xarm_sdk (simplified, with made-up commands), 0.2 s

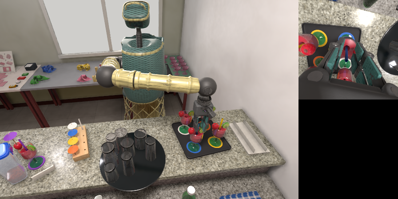R 640 382 1300, 10 1 -100, 12 -99 0, 27. Base. Camera 1267 190 1954, -79 -8 -61, -9 100 -2
arm.set_servo_cartesian([639.8, 382.0, 1300.4, 179.9, -5.6, 6.6])
arm.set_gripper_position(205)
base.move(0.0, 0.0, 0.0)

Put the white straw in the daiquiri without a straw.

arm.set_servo_cartesian([639.5, 377.8, 1321.1, 179.9, -5.7, 6.6])
base.move(-0.1, 0.0, 0.0)
